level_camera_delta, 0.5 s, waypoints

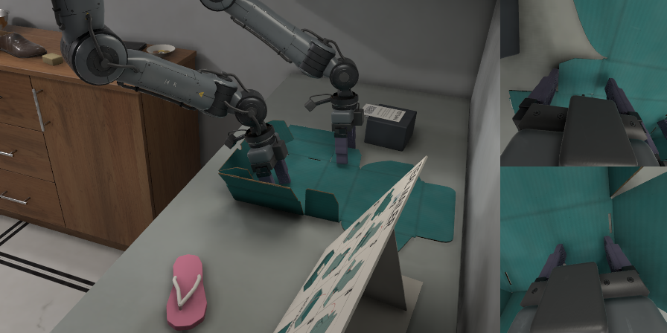R 71 651 969, 33 94 -12, -33 0 -94, 75. L 256 647 1135, 11 98 -14, -37 -9 -93, 91. Base. Camera 670, 0 52 85, 100 0 0

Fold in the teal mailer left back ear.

R492516497500498501500 L490456474496494495489 B500500500
